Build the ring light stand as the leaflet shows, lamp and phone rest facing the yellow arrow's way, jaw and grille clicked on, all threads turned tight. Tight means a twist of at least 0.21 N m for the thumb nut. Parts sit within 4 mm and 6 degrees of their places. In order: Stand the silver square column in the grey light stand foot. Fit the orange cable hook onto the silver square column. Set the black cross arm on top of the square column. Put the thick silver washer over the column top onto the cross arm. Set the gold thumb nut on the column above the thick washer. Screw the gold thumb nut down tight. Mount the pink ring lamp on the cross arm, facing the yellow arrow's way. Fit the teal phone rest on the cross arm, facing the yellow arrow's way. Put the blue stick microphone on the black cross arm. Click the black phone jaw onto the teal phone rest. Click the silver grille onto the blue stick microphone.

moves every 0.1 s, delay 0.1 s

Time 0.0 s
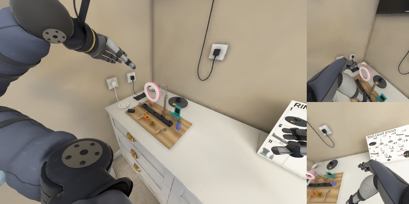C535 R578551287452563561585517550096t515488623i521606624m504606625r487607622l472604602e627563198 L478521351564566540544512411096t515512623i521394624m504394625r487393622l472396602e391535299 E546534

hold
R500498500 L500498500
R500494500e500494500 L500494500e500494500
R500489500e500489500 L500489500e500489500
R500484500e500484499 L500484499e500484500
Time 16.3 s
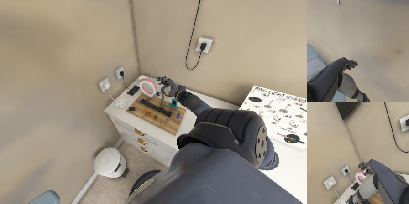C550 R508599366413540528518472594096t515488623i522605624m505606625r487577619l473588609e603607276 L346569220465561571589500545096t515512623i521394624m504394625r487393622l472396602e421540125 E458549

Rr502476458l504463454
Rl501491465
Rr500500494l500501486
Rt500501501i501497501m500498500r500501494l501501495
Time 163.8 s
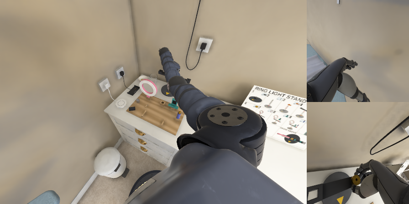C550 R543627439498600500592502540026t515526624i523568625m506566625r490542556l478542551e531583350 L346569220465561571589500545096t515512623i521394624m504394625r487393622l472396602e421540125 E458549

R500500500501466500500
R500500500501457500500i500501500
R501500500501449500500m500501500r500500502l500499501
R501500500501446500500m500501500r500500504
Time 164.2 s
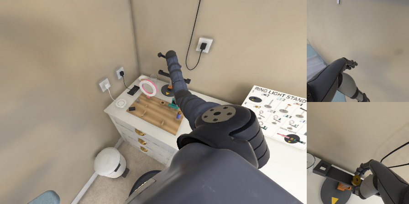C550 R543627439498600500562501578030t515524624i523570625m506568625r490542556l478542551e541599342 L346569220465561571589500545096t515512623i521394624m504394625r487393622l472396602e421540125 E458549

R501499500502446500500m500501500r500499503l501498505
R501499500502446501500r500497504
R501499500501447501500m500501500r500498503
R501500501501449501500r500499503l500500503
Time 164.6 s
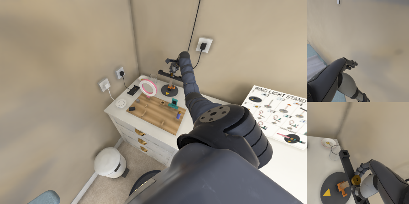C550 R543627439499600501483499599031t515524624i523570625m506570625r490540560l479539555e555601339 L346569220465561571589500545096t515512623i521394624m504394625r487393622l472396602e421540125 E458549

R501500501501454501500t500505500i500495500m500496500r500501504l500500503
R501499500501468501500
R500499500500484501500
R500500500500499501500t500503499i500499500m501500500
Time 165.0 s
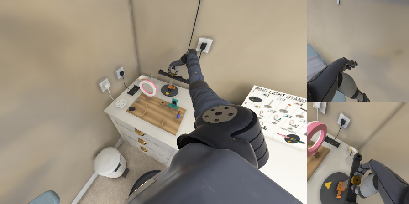C550 R544627439498600501425498566026t515526625i524567626m506567625r490540565l479539559e558587346 L346569220465561571589500545096t515512623i521394624m504394625r487393622l472396602e421540125 E458549

R500500499500512500500t500508498i500498499m500499499r500500499l500500499
R500500499499528500500t501512496i499495498m500496498r500500497l501500497e500531484
R500500500499542500500t501511497
R500500500499549500500i499495499m500493498r500500497l501501497e488530483
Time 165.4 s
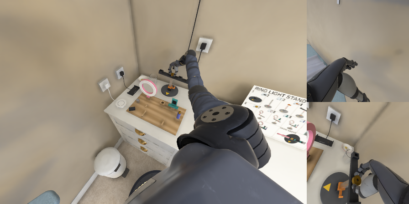C550 R544627439498600501447499585024t514529624i524566625m506568625r490540564l479539557e558592344 L346569220465561571589500545096t515512623i521394624m504394625r487393622l472396602e421540125 E458549

R499500500499552501500r500500497
R499500500499554501500l500500498
R499500500498554500500t502510498r500500497l500500498
R499500501498554499500
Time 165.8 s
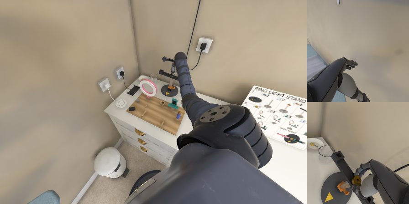C550 R544627439497600501523500597023t514528624i523566625m506568625r490540560l479540555e551602339 L346569220465561571589500545096t515512623i521394624m504394625r487393622l472396602e421540125 E458549

R500500501498554499500r500501497l500501498
R499500500499546499500
R499500500499536499500
R500500500499532500500r500501499l500501498
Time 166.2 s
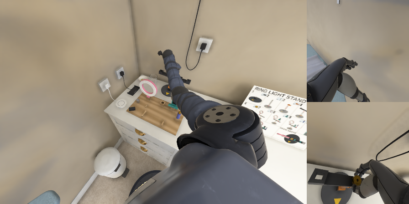C550 R543627439498600501579501561023t515528624i523566625m506567625r490541558l479541552e537595344 L346569220465561571589500545096t515512623i521394624m504394625r487393622l472396602e422540125 E458549

R500500500499528500500
R500500500499521500500
R500500499499514500500r499501499
hold
